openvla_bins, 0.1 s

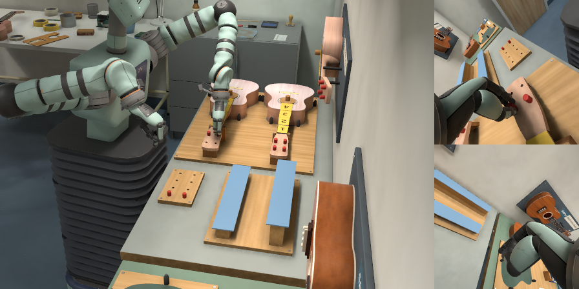R -164 -3 1325, -1 87 49, 84 28 -47, 0, tips 17 37 67, 15 39 104, 5 37 62. L 2 -49 1835, 2 80 60, 2 -60 80, 4, tips 12 -30 105, 20 -46 106, 6 -48 105. Base. Camera 934, 2 -87 -49

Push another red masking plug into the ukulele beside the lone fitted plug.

128 128 128 128 128 128 0 128 128 128 128 128 128 128 128 128 128 130 130 128 128 128 0 128 128 128 128 128 128 128 128 128 128 128 128
